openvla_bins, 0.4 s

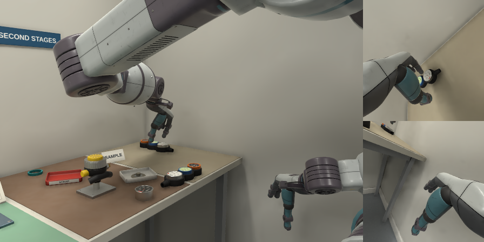R 327 289 963, -9 89 44, -3 -45 89, 119, tips 21 -14 152, 30 130 154, 6 130 155. L -99 64 1225, -27 91 32, -49 16 -86, 48, tips 22 -12 153, 23 -107 155, 9 -54 93. Base. Camera 1184, 1 -99 -16

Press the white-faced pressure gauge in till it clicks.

128 128 128 128 128 128 255 128 128 128 128 128 128 128 128 128 135 94 104 128 128 128 103 128 128 128 126 129 128 128 128 128 128 128 128
